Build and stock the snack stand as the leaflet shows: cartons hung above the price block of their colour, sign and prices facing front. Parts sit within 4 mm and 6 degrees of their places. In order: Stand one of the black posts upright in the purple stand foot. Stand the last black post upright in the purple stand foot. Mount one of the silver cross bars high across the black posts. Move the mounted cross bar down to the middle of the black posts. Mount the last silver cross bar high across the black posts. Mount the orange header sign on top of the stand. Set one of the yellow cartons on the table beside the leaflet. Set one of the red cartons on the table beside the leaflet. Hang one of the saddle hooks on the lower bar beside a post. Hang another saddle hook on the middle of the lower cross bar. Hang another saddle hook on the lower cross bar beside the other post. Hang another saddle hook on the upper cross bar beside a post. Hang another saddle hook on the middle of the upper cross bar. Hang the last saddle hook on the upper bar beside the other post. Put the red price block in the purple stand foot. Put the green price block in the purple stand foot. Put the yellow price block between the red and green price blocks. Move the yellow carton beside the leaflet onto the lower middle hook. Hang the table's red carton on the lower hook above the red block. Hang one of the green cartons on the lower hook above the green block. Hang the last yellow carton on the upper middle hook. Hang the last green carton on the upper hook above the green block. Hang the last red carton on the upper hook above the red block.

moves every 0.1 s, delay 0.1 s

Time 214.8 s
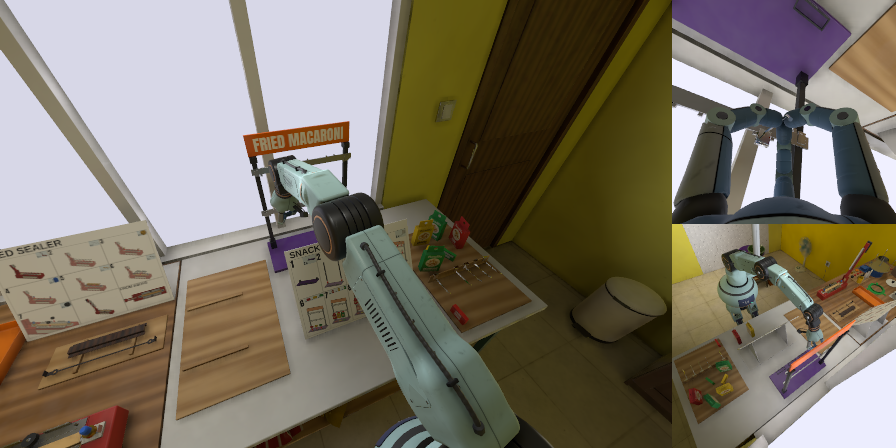C541 R452647426483594531408495462001t500489632i508504632m494503632e504574331

R500506499t500505497i497495496m502495497
R500507499i497495497
R500506500
R500505500
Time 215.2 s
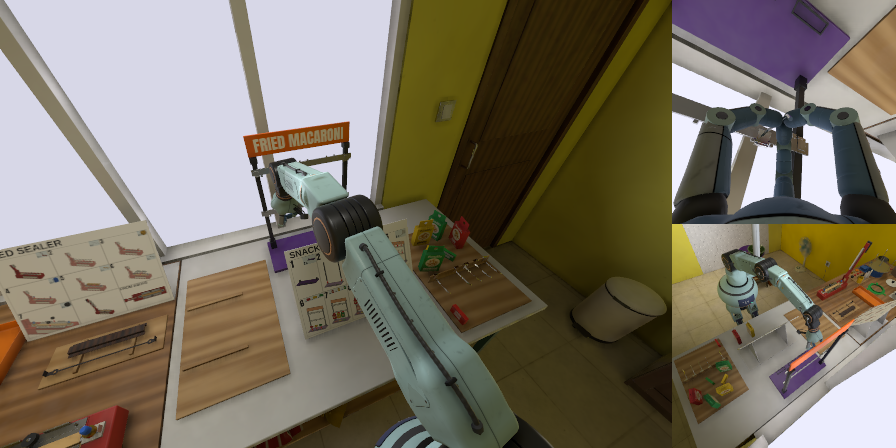C541 R453649426483594530407495462001t500489632i508504632m494503632e504575332

R500504500
hold
hold
hold
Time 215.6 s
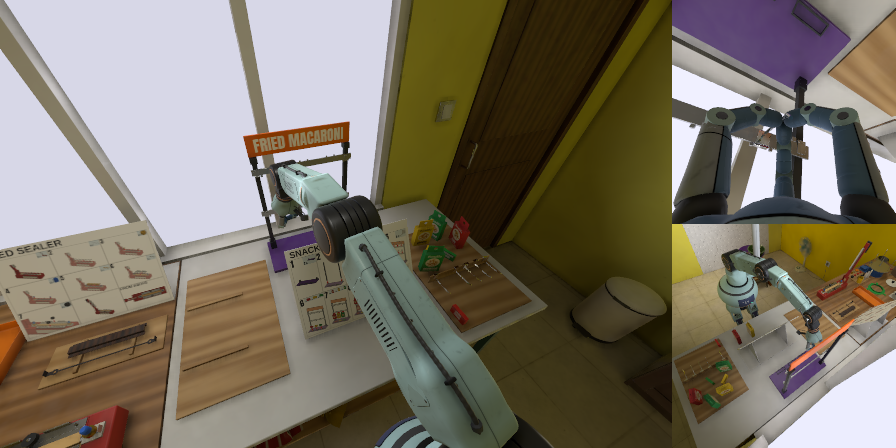C541 R453650426483594530407495462001t500489632i508504632m494503632e504576332

Rt500503498i498498498m501498498
Rt500500501i499500500m501500500
Rt500498500i502501500m498501500
Rt500496500i504502500m496502500
Rt500496499
Ri503501500
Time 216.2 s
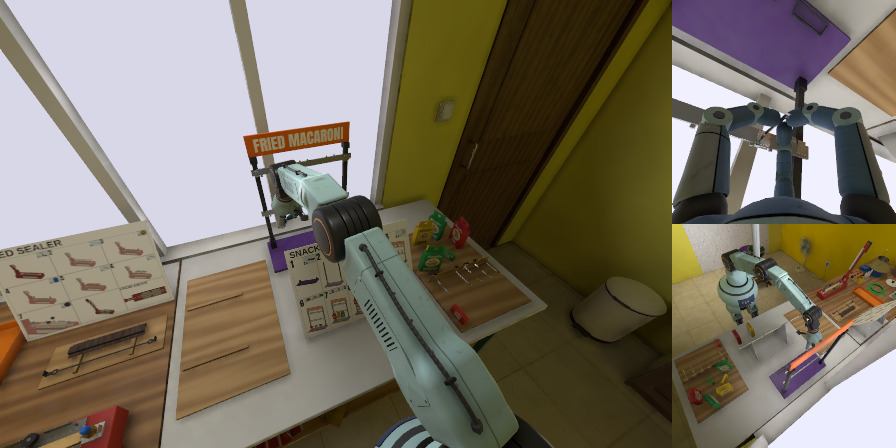C541 R453650426483594530407495462007t500486632i511506633m492505632e504576332

Rt500500501i502501500m496502500
Rt500501500
Rt500501500
hold
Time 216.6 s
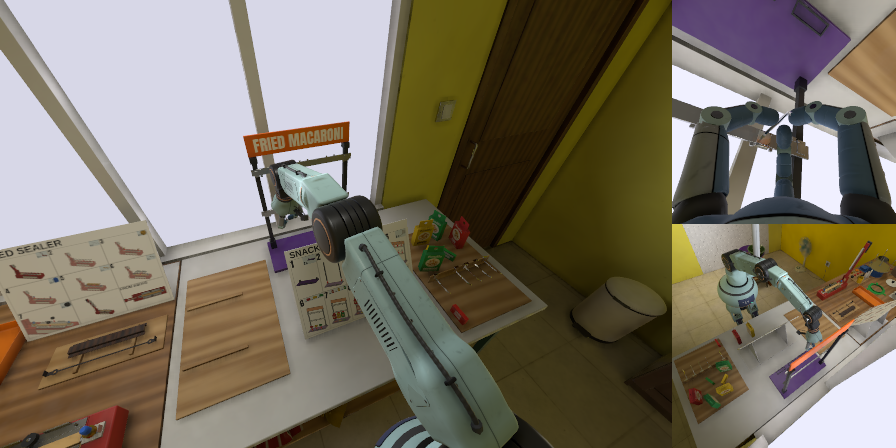C541 R453650426483594530407495462013t500485632i513507633m488507632e504576332

R501498499
R501495499
R502491496
R505486490
R513485482499500499500
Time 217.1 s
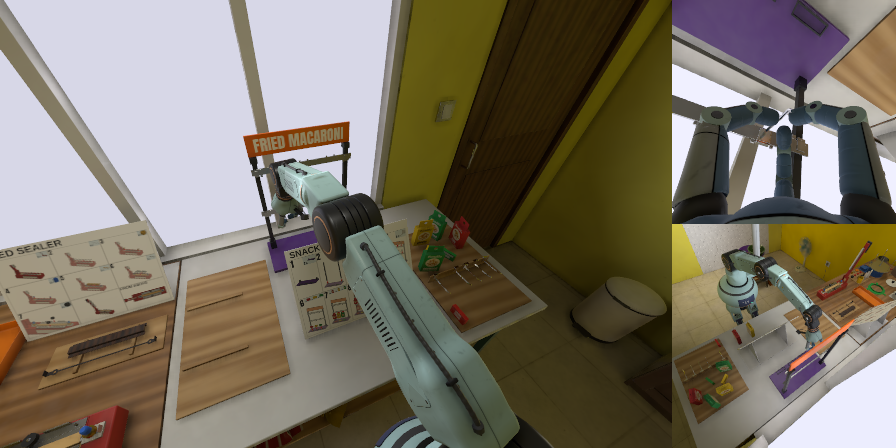C541 R453649425483594530407495462013t500485632i513507633m488507632e504573331

R524488476499501497500
R538493480500502494500
R552496493501504491500
R561499507503506489500
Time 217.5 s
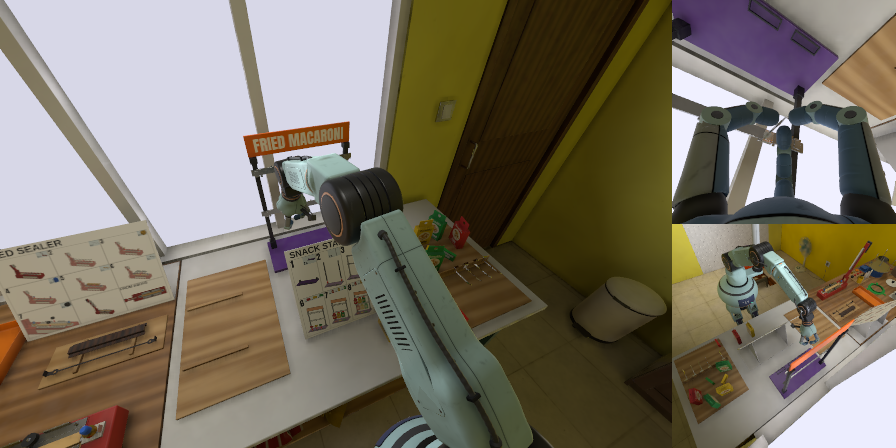C541 R463644417487594531407499464013t500485632i513507633m488507632e509556325

R563499516506506489500
R562498520507505489500
R561497522508505489500
R561497523509505490500
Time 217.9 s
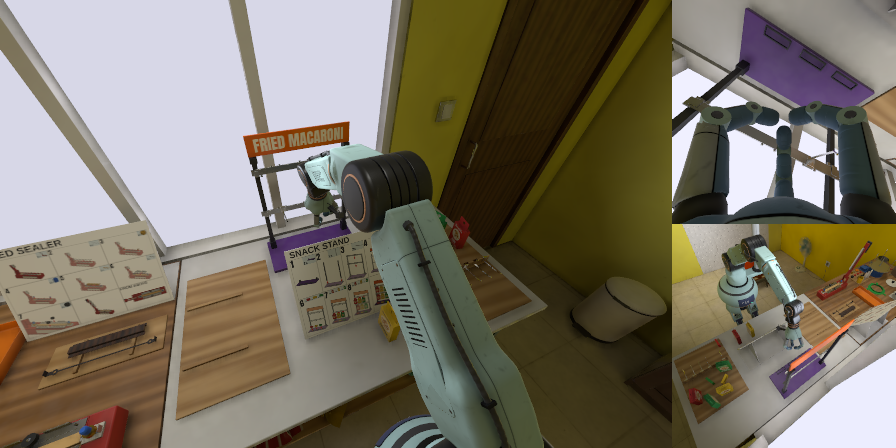C541 R490643422504592538405516471013t500485632i513507633m488507632e517550324

R562497523509505490500
R563496523509504491500
R562495523510503491500
R563496521510502491500
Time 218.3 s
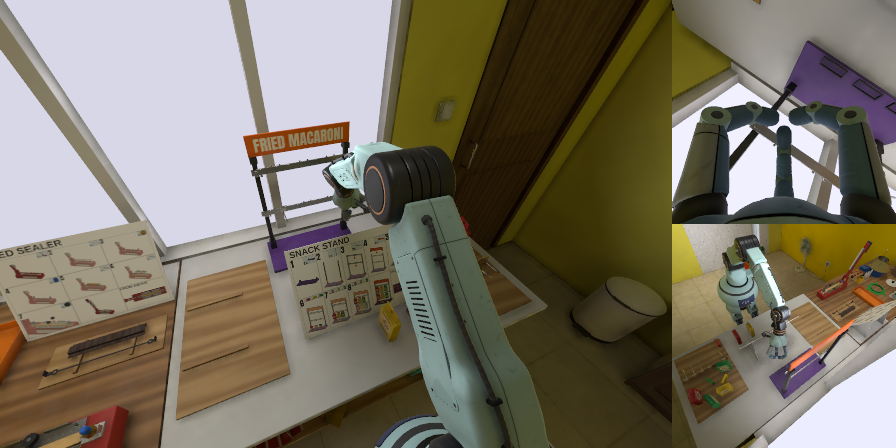C541 R517641432519586548407531480013t500485632i513507633m488507632e526549326

R562496519510501492500
R563497518509501493500
R565499516509499494500
R564502512508498496500
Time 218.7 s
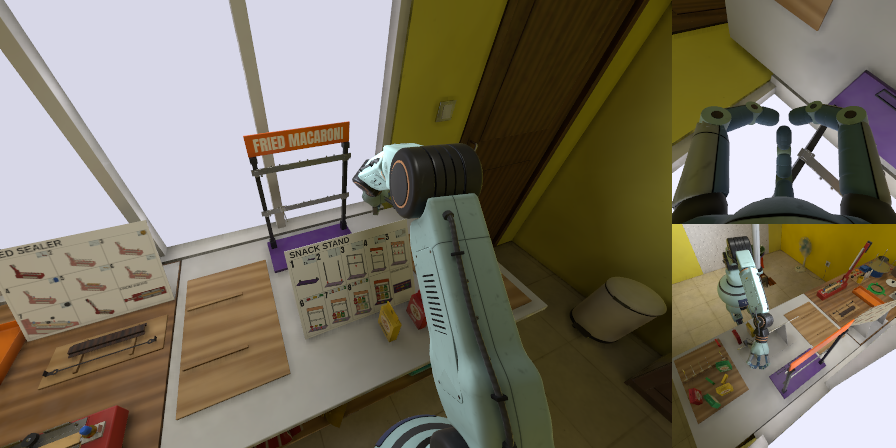C541 R544639440529575559411544487013t500485632i513507633m488507632e535549328

R562504508507497497500
R558507503505496498500
R552509498503495500500
R549512492501495501500
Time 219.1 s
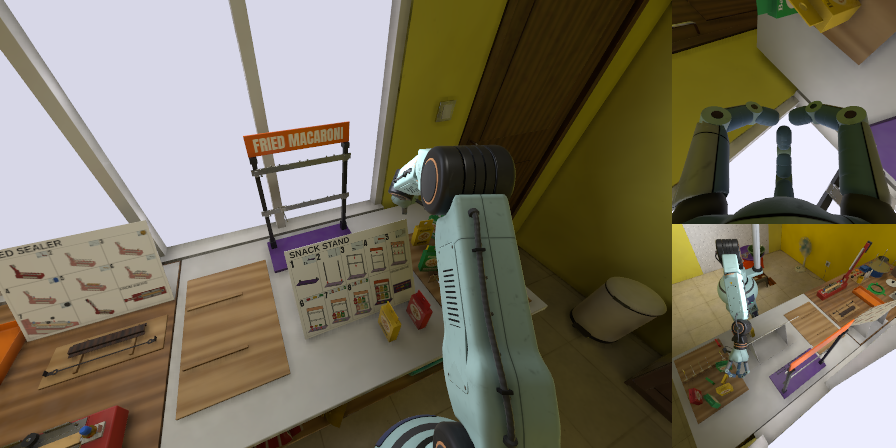C541 R570641444529568567414549487013t500485632i513507633m488507632e548550329

R547515487500495502500
R544518482498495504500
R542520477496495506500
R540523470494495507500
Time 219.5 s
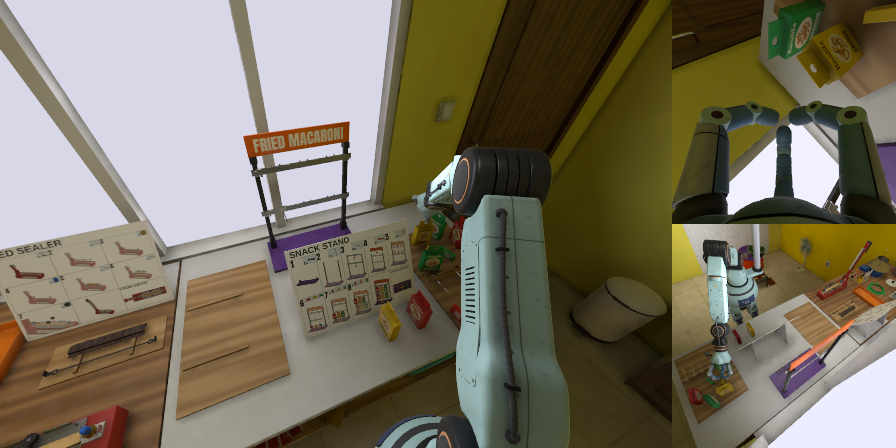C541 R590647439521570569413545480013t500485632i513507633m488507632e560550329

R538526463492495508500
R536528456490496509500
R533528452488497510500
R529528449487498510500
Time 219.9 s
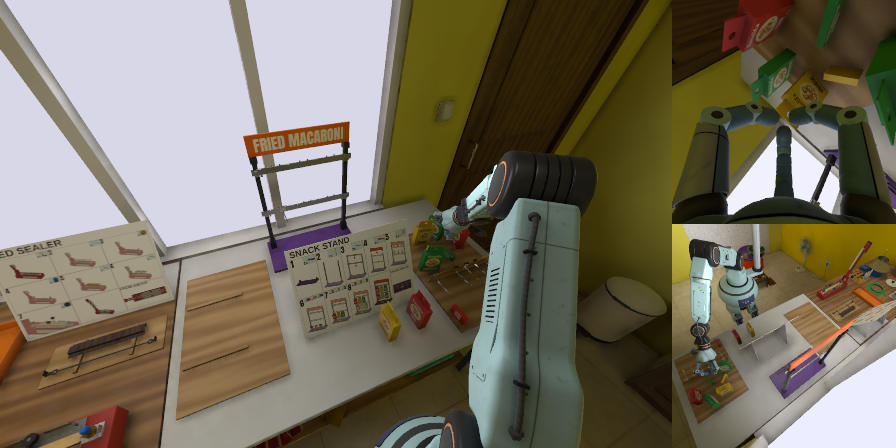C541 R606658423508578562410532470013t500485632i513507633m488507632e574551326

R527528446487499510500
R523529447487499509500
R519532448486500509500
R513536457488500508500
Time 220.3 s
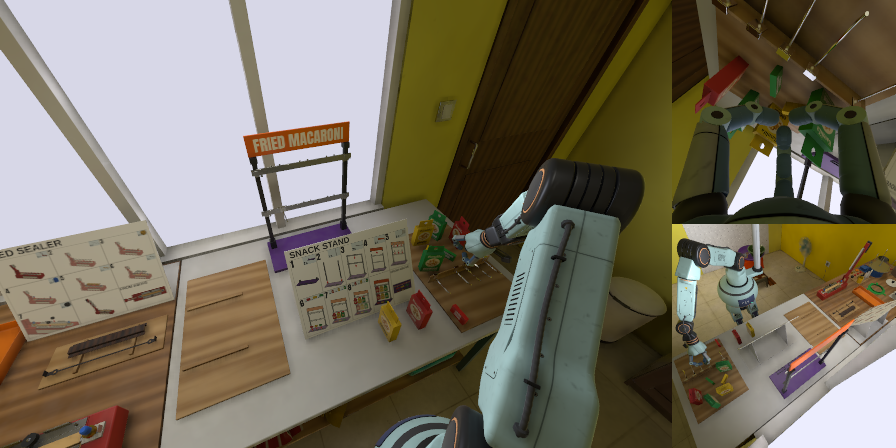C541 R617670400494588546408513464013t500485632i513507633m488507632e585553322

R507538472491500505500
R502534486495500502500
R500522495498500501500
R499511499
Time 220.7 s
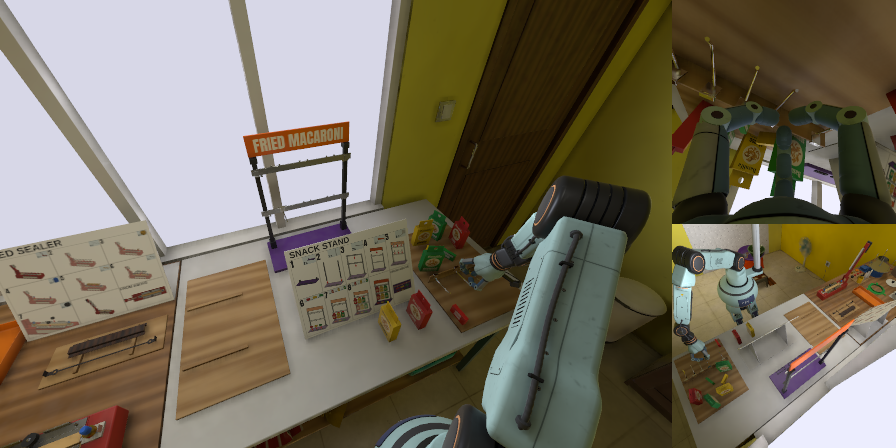C541 R620686386486593535407500463013t500485632i513507633m488507632e593561322

R500504500
hold
hold
hold
hold
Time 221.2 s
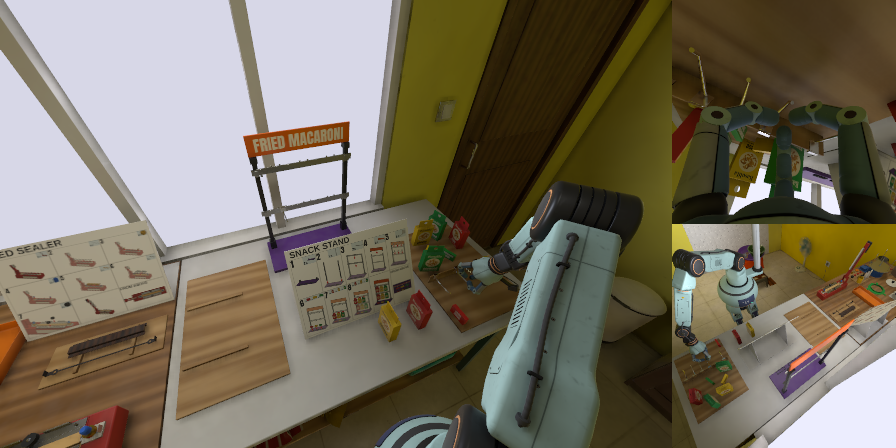C541 R621689386486593534407499463013t500485632i513507633m488507632e594563323

R500504500
R500509501
R500511501
R500510500
R500508500
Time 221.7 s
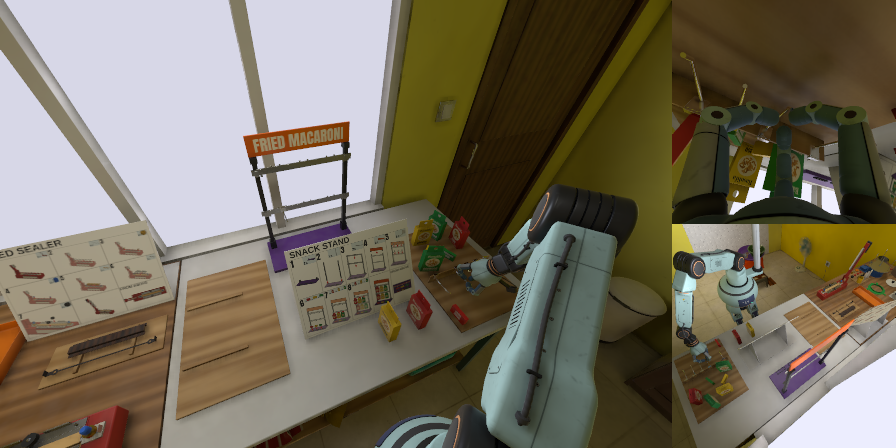C541 R621692386486593534407499464013t500485632i513507633m488507632e594565324

R500505500
hold
hold
hold
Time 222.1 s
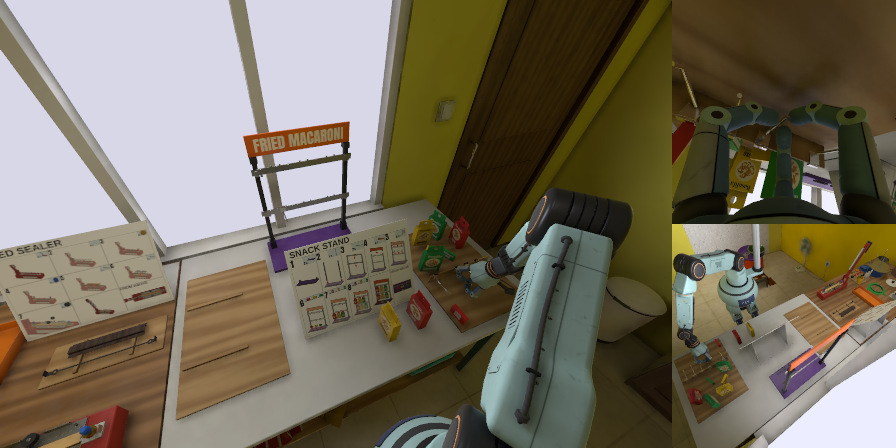C541 R621694386486593534407499463013t500485632i513507633m488507632e595567325

Rt500505500i495498500m504498500
hold
Rt500505500m504498500
Rt500499500i500500499m504498500
Ri501500499m504497500
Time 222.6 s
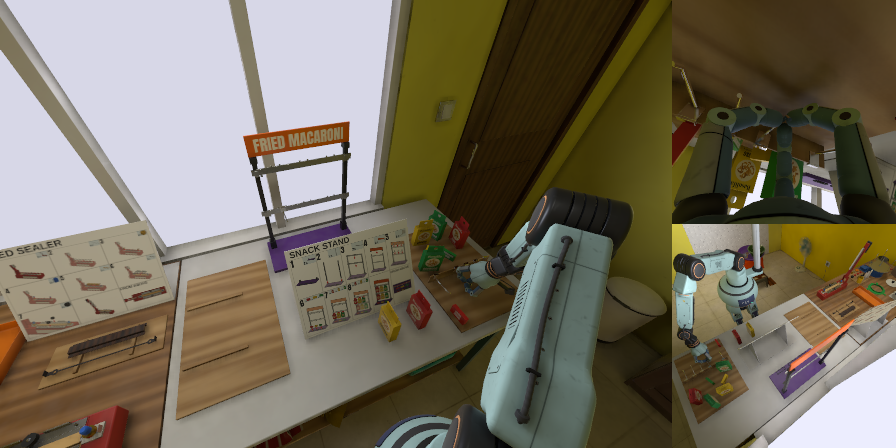C541 R621694386486593534407499463005t500489633i509506633m491506633e595567325

Rm504497500
Rt500502499i499499499m501499499
Rt500504498i495497497m503498496
R500500500t500504498m504497496
Rt500504498i495497497m504497496
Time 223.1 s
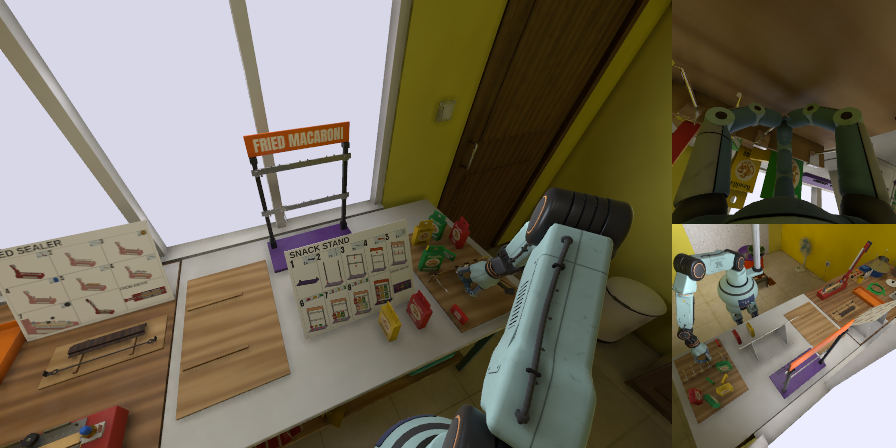C541 R621694386486593534407499463003t500489632i509506632m494504632e595567325

Ri496497497m504496496
hold
R500500500502500501500t500504498
R500500499504500502500
R500500499505500502500
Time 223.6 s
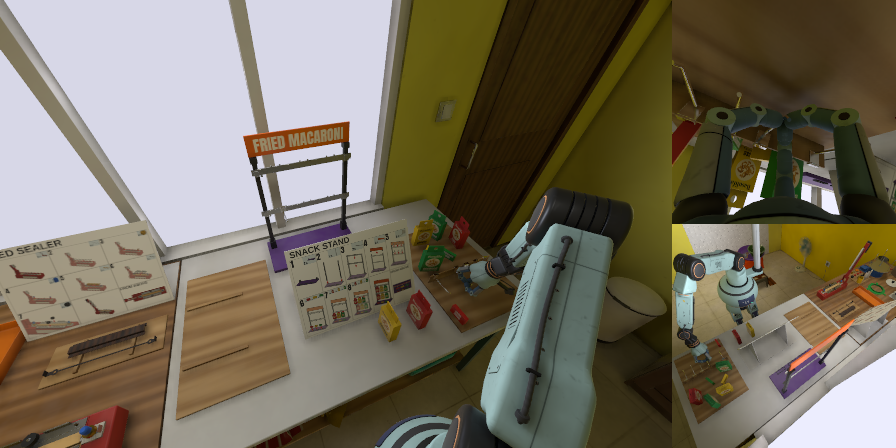C541 R620694386486593535407499463001t500490632i508505631m495504632e595567324

R500499500505500502500
R501498500504500501500
R500497500
R500497500
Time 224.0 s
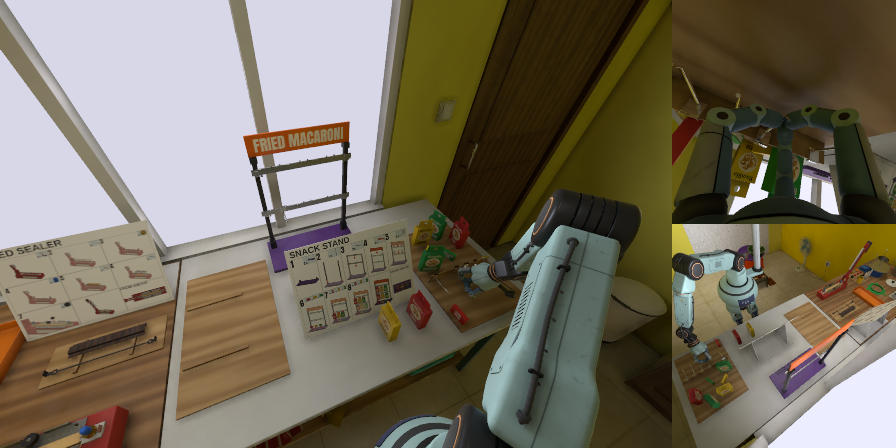C541 R620694386483590541407499463001t500490632i507505631m495504632e597566323

R500497500
R500497500
Ri495496497m503495497
hold
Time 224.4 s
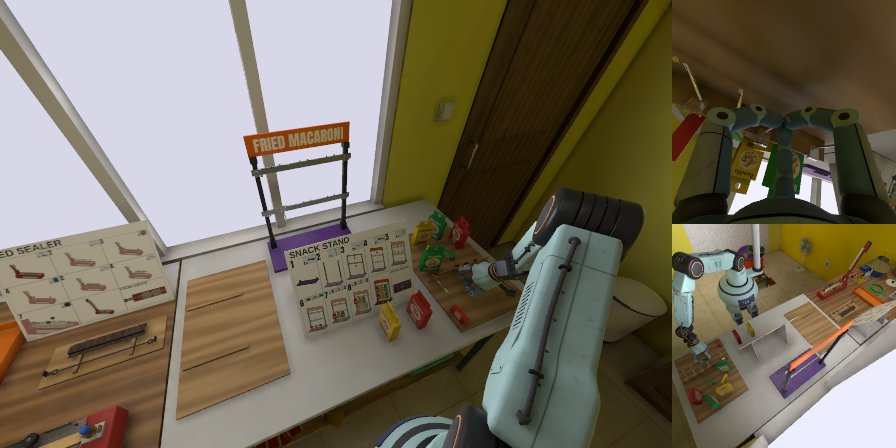C541 R620692386483589541407500463001t500490632i507505631m495504632e596565323

hold
R500498500
R500496500
R500490500499500500500
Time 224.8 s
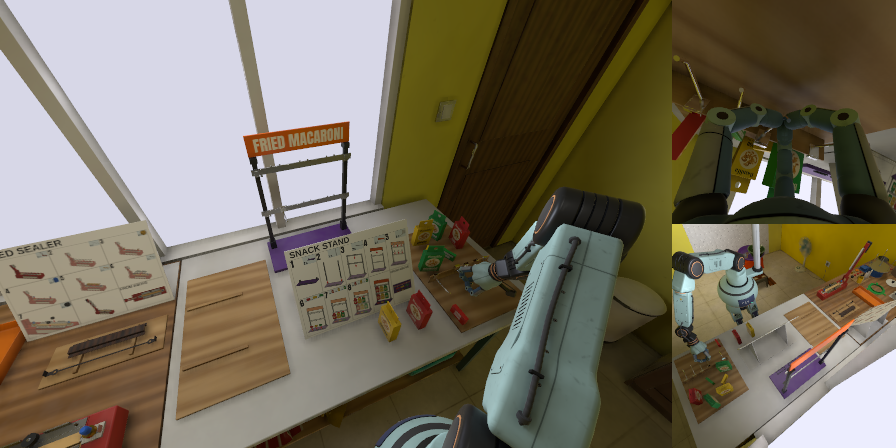C541 R620692386483589541407500463001t500490632i507505631m495504632e596565323

R500484501
R500474503500500499500
R500467508502500498500
R497463522506500496500
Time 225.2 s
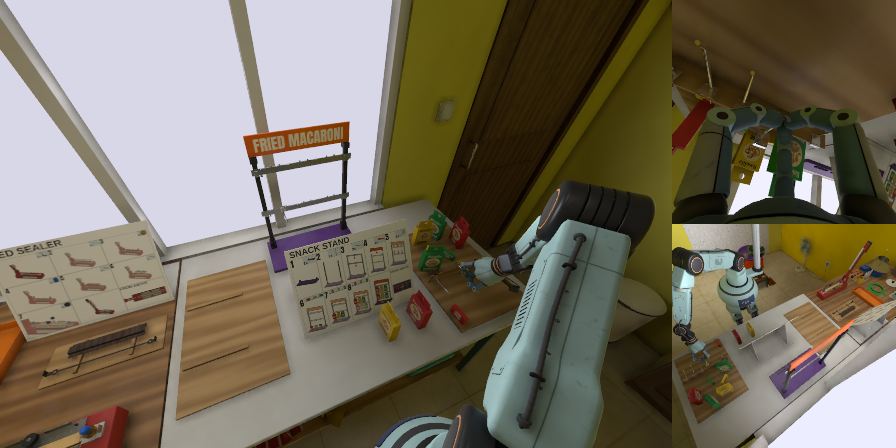C541 R620685386484590541407500464001t500490632i507505631m495504632e594560321

R493462536509500494500
R488463547511501492500
R483467550513501492500
R478469550513502493500t500505497m504496497
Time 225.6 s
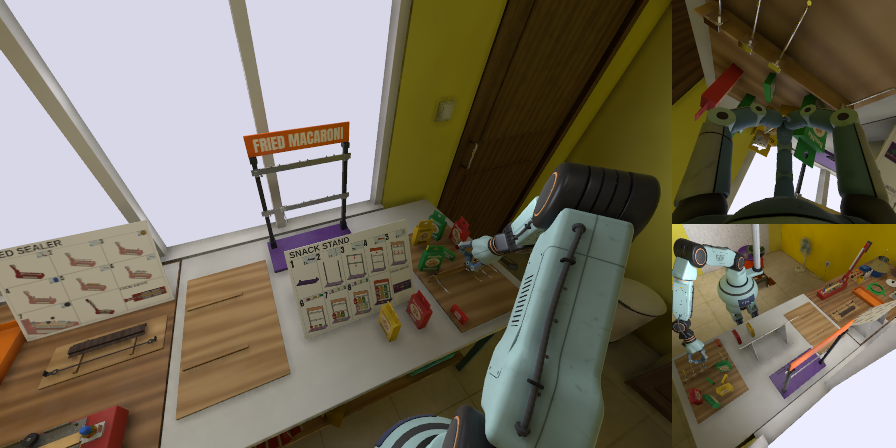C541 R618669401492585551407512465001t500490632i507505631m495504632e587552321

R475469549512503493500t500506496i495496496m505496496
R471470546511503494500i494496495m506495495
R469472541509503494500t500507495m507495493
R467472537508504495500i493495495
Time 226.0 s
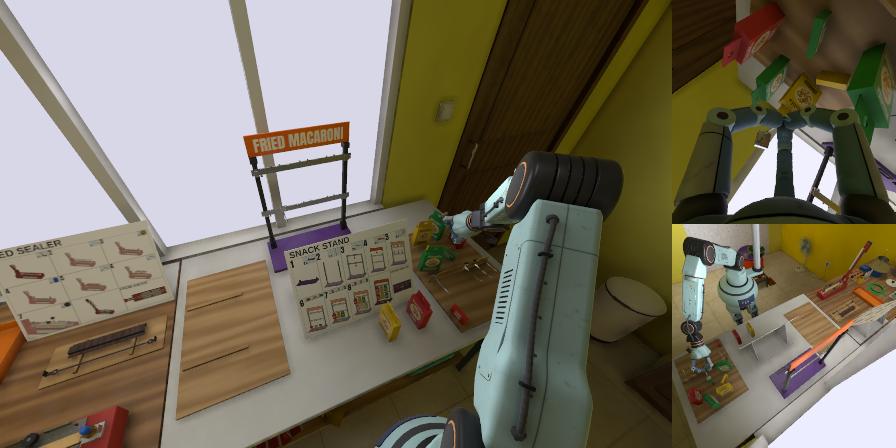C541 R608655422502576565408527471001t500490632i507505631m495504632e576550324

R465474532507504496500t500504497i496497497m504496496
R462476527506504497500
R461478523505504498500
R459479519503504499500
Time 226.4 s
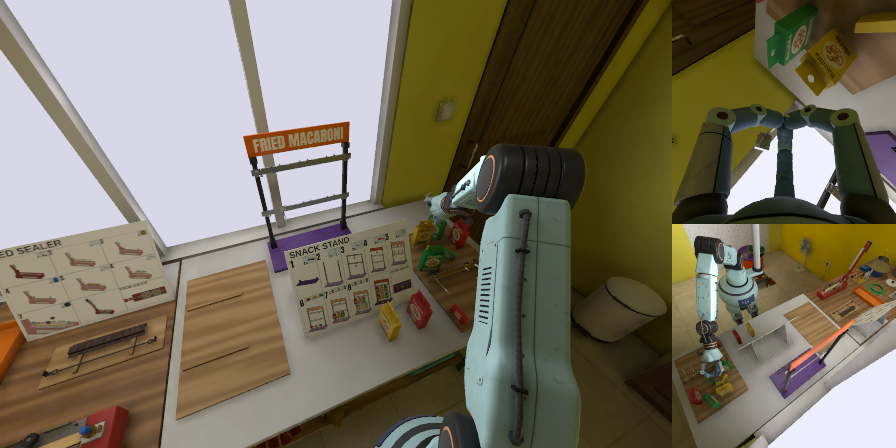C541 R593644436511568572409536480001t500490632i507505631m495504632e565548326

R456482514502503500500
R455486509500503501500
R454489506499502501500
R452491502497502502500
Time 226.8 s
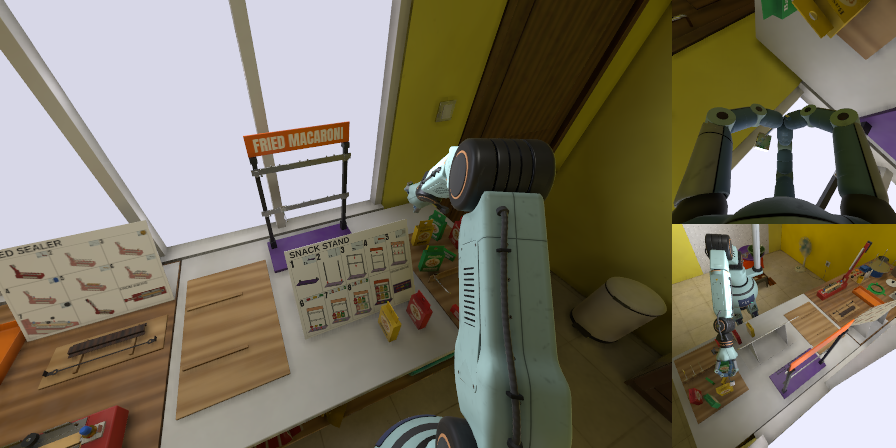C541 R574637442515567573408537485001t500490632i507505631m495504632e554545326

R448494497495501503500
R445497492494500504500
R441499489493500505500
R441502486492499505500t500505497i495496496m505496495
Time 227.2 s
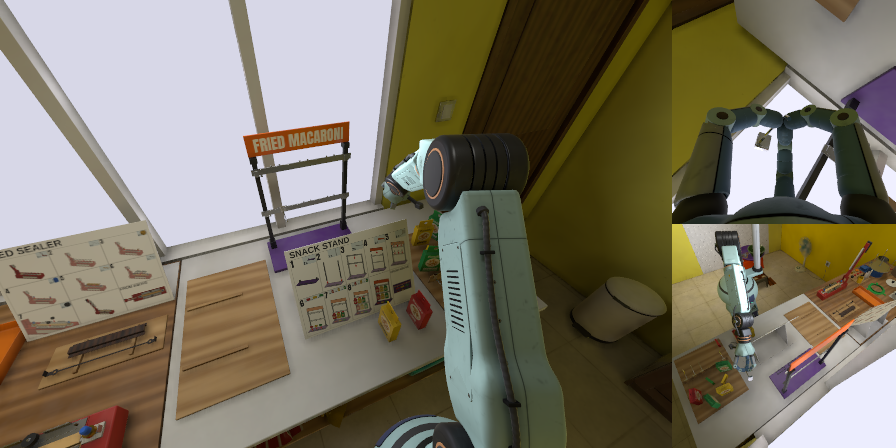C541 R552634441514571569407532485001t500490632i507505631m495504632e543543324

R440504483491497505500i494496496m506495495
R441505480490496506500t500506496i493495495m507495494
R442506478490496506500
R442508477490496506500
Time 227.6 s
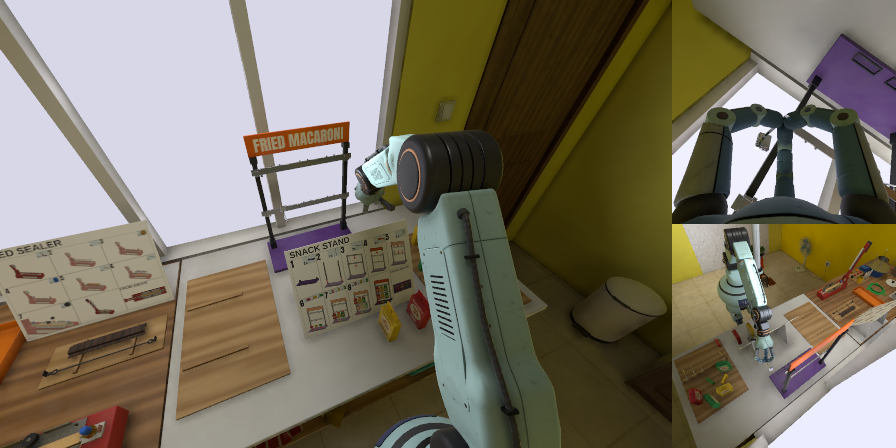C541 R526636434506580559405523479001t500490632i507505631m495504632e534542322

R441509477490495507500
R442509479490494507500
R443510483491493507500
R446511495494494507500
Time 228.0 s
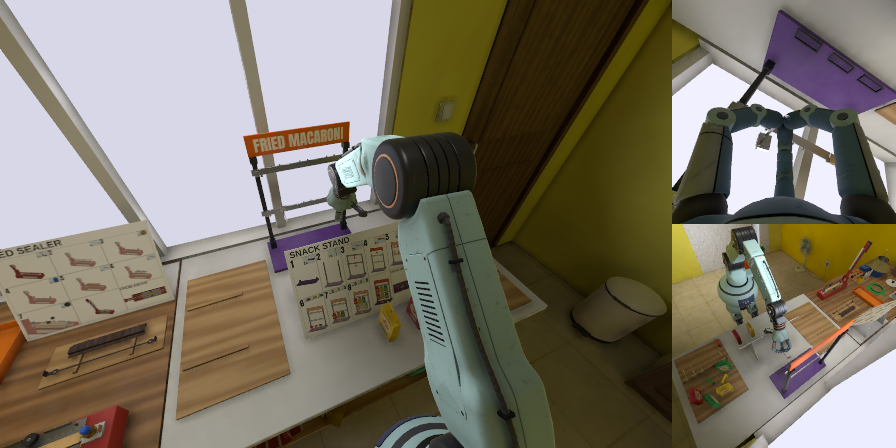C541 R500639424495588547405510470001t500490632i507505631m495504632e526543321

R453510509498495507500
R467509521502497505500
R481508527505498504500
R491506522505499503500
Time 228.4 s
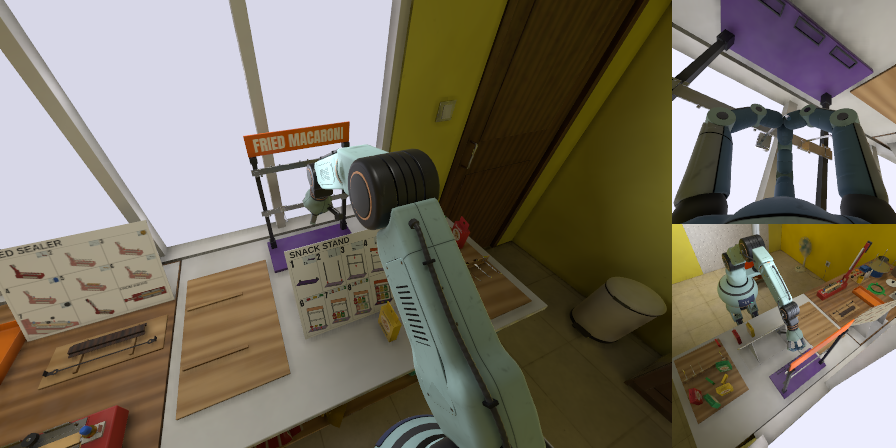C541 R480643426484589543407501463001t500490632i507505631m495504632e518551325

R497504514504500502500
R499502507i495496496m506495495
Rt500504497i496497497m504496496
R501500501
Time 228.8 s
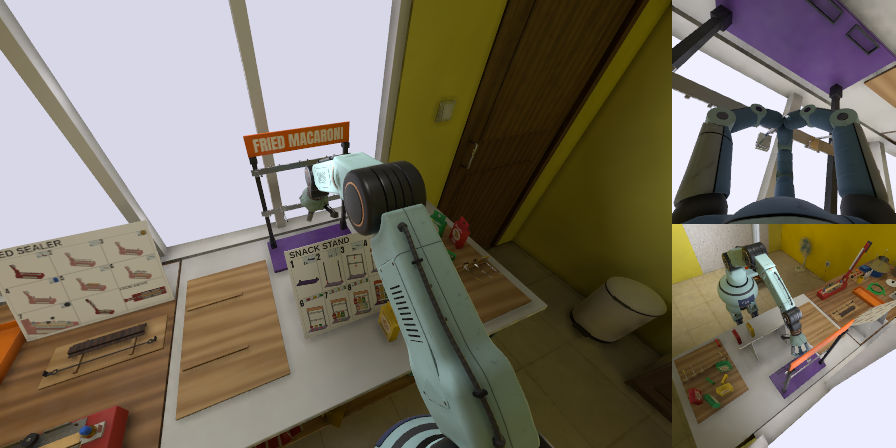C541 R477645433481586547408500462001t500490632i507505631m495504632e517557329

hold
hold
hold
R500502502498503503500
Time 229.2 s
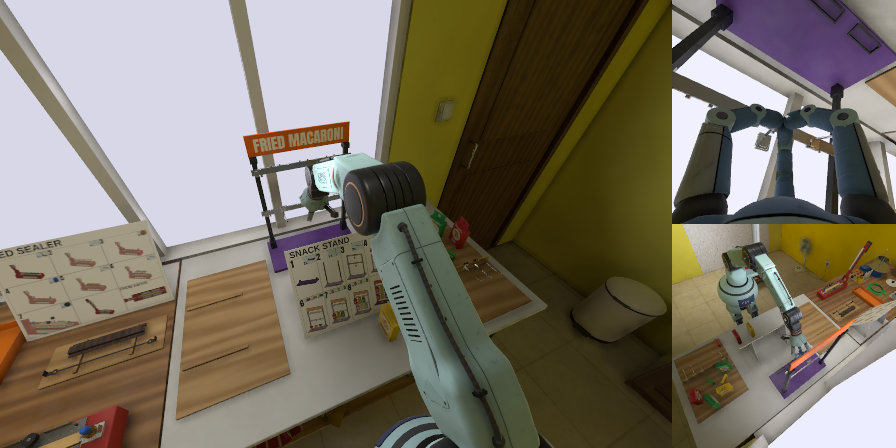C541 R477645433481586547407500462001t500490632i507505631m495504632e517557329

R500504503497505505500
R500506502497503503500
R499506501
R499505500
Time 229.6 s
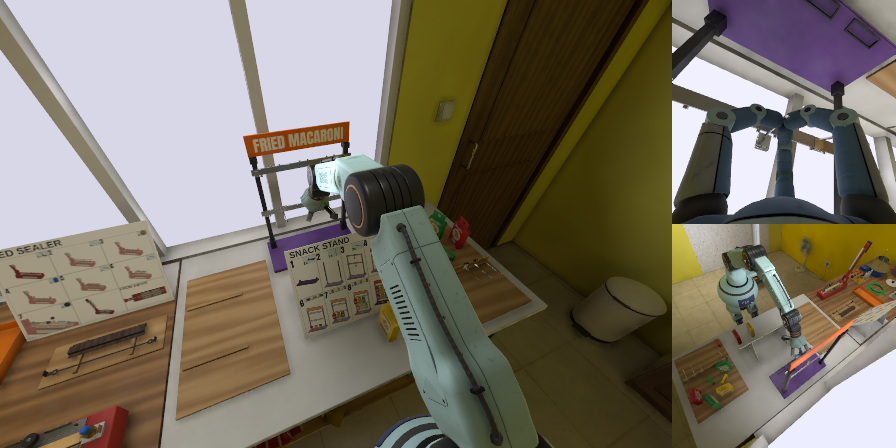C541 R477647434479587545406495466001t500490632i507505631m495504632e518559330

R500504500
R500503501
hold
R499501502
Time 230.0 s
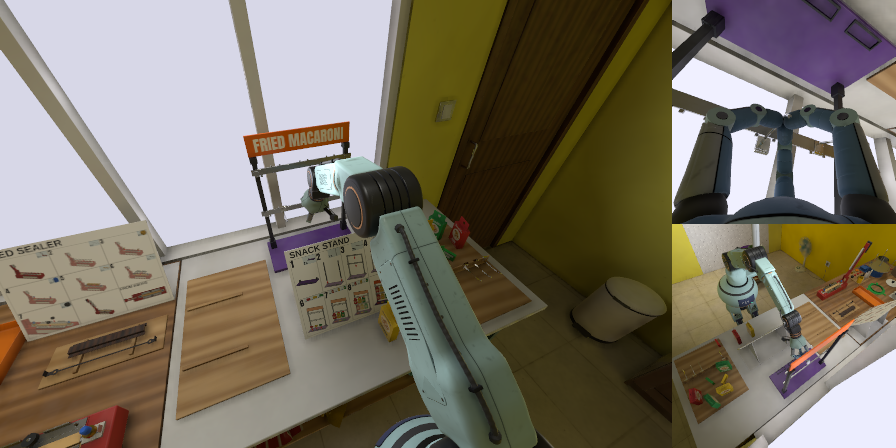C541 R477649434479587545406495466001t500490632i507505631m495504632e517560331

R498500503
R498500503
R499499503
R500498502496499498500
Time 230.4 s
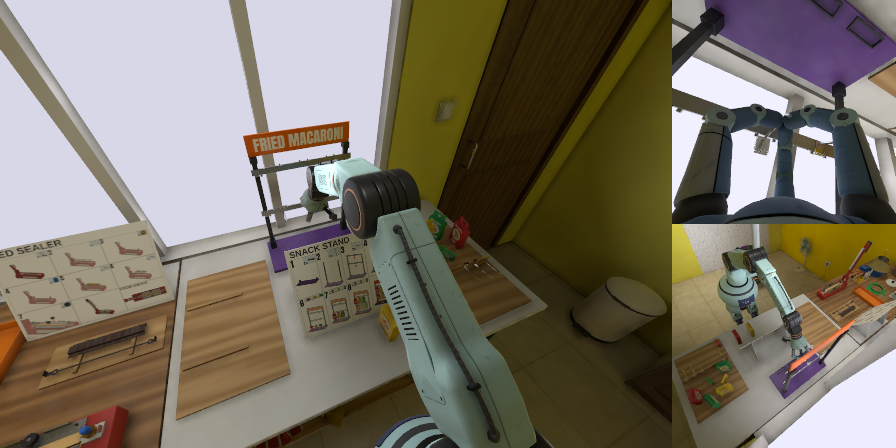C541 R476649435479587545406495466001t500490632i507505631m495504632e517561331

R501495502491498496500
R499494501488501496500
R498494500488504495500t500505497i495497496m505496495
R499496499489502495500t500506497i494496496m506495495
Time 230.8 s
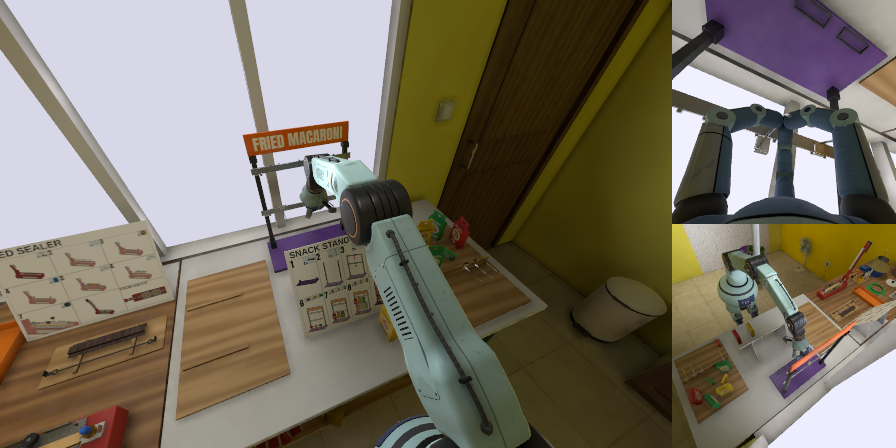C541 R476647435484593533406495467001t500490632i507505631m495504632e516568334

R501498499491499496500t500507496i494496495m507495494
R502502499
R502505499498499500500t500506496
R501506499t500505497i495496496m505495495
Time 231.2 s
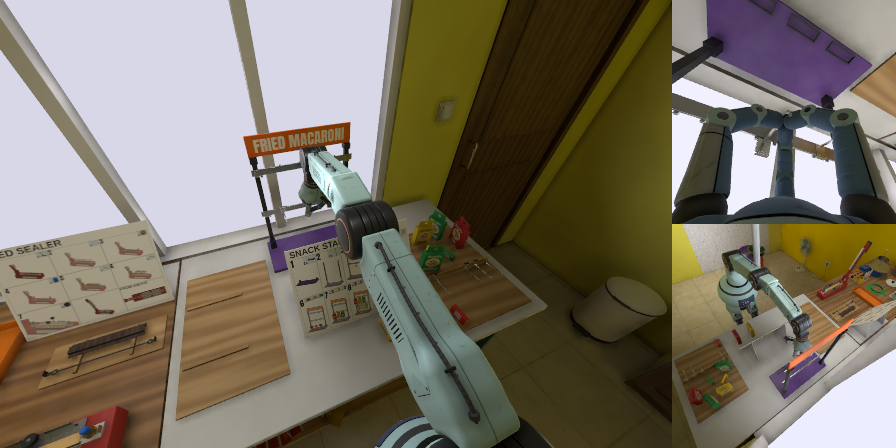C541 R476647434488597523405496468000t500490632i507505631m495504632e514583338

R500507499500500500500t500503498i496497497m504496496
R499506500
R500505500
R500504500
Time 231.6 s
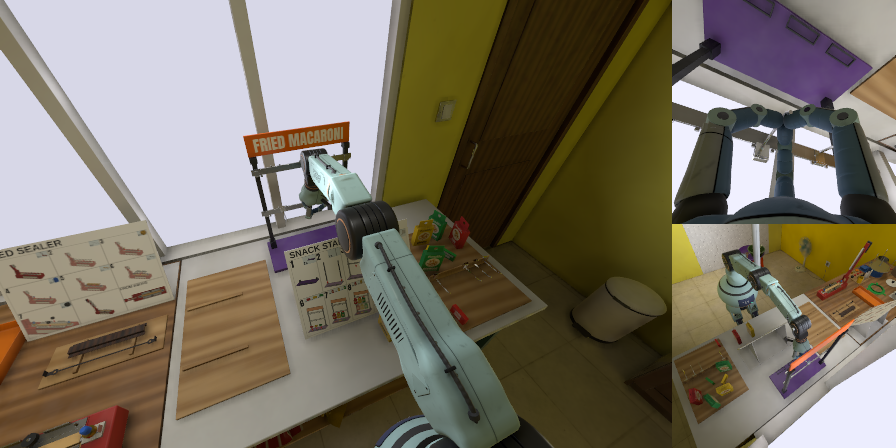C541 R476649434488597522406496467000t500490632i507504631m495504632e514583339

hold
hold
R500499500
R500497499501500500500
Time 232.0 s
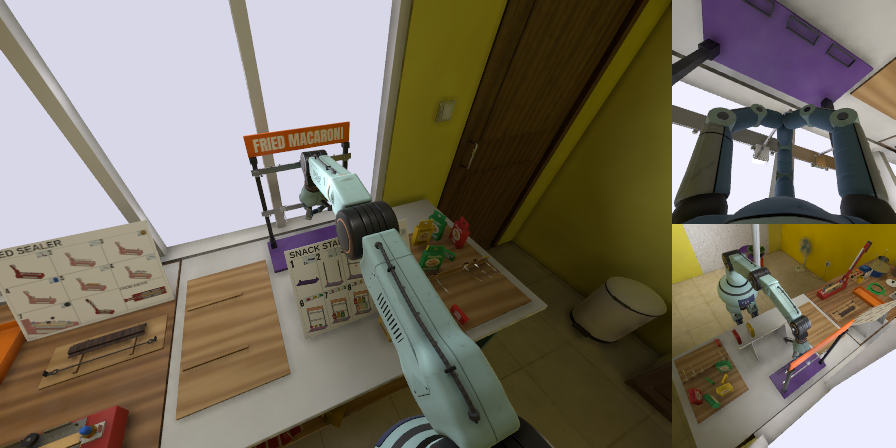C541 R476650434488597523406496467000t500490632i507504631m495504632e514583339

R501493498503500501500
R502489495505500502500
R506487488505500502500t500504498
R509489480505500502500
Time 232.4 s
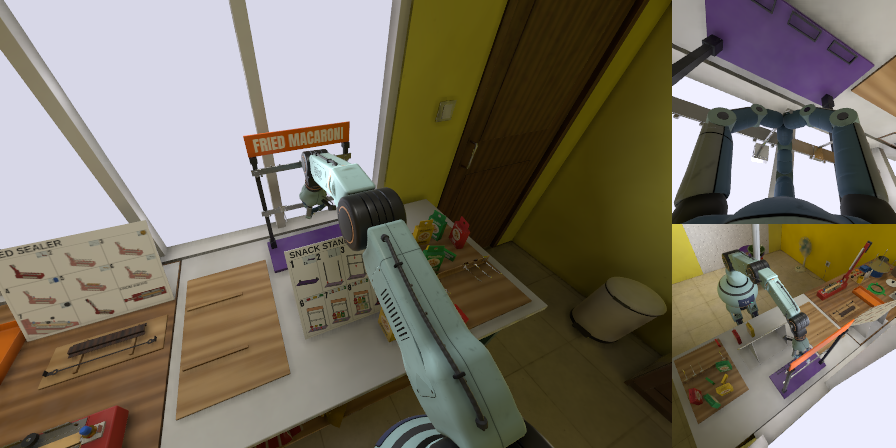C541 R477647433486595527406496467000t500490632i507504631m495504632e515574336

R517490472t500505497i495497496m505496495
R526491467500499499500i494496495m506495494
R540489470498499497500m507495494
R554487476496499496500t500506497
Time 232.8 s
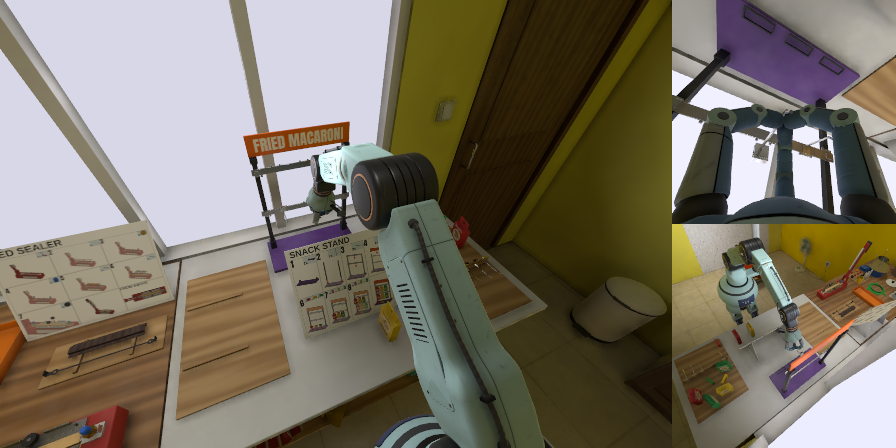C541 R486642421486594531406497466000t500491632i507504631m495504632e520552327

R561485485496499496500t500503498i497498498m503497497
R564483490497499496500t500503499m503497498
R564483493498499496500
R564483494
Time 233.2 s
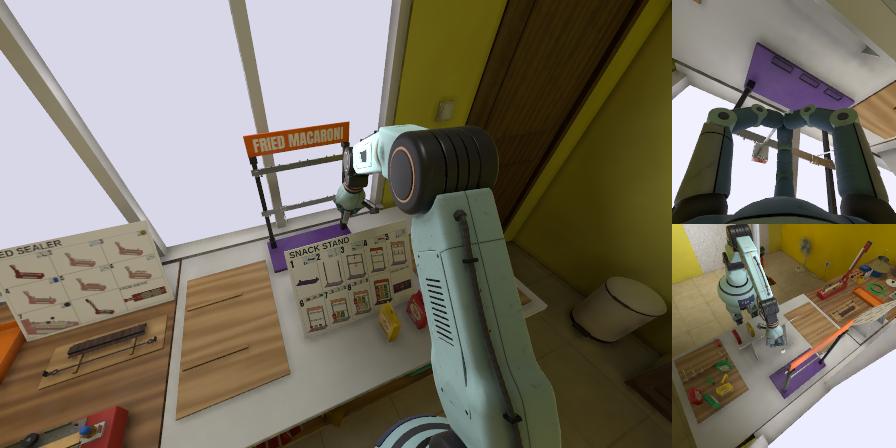C541 R512635414490596527406500465000t500491632i507504631m495504632e531540320

R565485493500500497500t500503498i496497497m504496496
R566487492t500504497m505496495
R566493490i495497497m505496496
R565499488500500499500t500503498i497498498m503497497
